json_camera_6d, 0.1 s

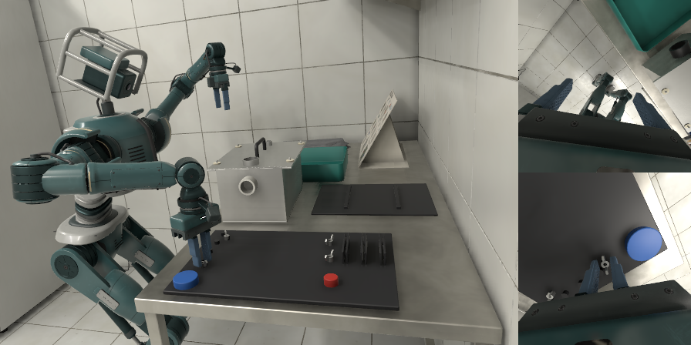R -132 200 925, 10 96 27, -64 27 -72, 21. L -144 -263 1566, 10 96 27, 36 22 -91, 110. Base. Camera 464, -10 -96 -27
{"right": {"position": [-0.132, 0.200, 0.925], "rotation": [0.766, 0.098, -0.636, -0.635, 0.270, -0.723], "gripper": 0.021}, "left": {"position": [-0.144, -0.263, 1.566], "rotation": [0.926, -0.190, 0.325, 0.363, 0.217, -0.906], "gripper": 0.110}, "base": [0.000, 0.000, 0.000]}

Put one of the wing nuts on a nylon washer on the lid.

{"right": {"position": [-0.132, 0.205, 0.926], "rotation": [0.774, 0.094, -0.626, -0.625, 0.271, -0.732], "gripper": 0.021}, "left": {"position": [-0.144, -0.263, 1.566], "rotation": [0.926, -0.190, 0.325, 0.363, 0.217, -0.906], "gripper": 0.110}, "base": [0.000, 0.000, 0.000]}
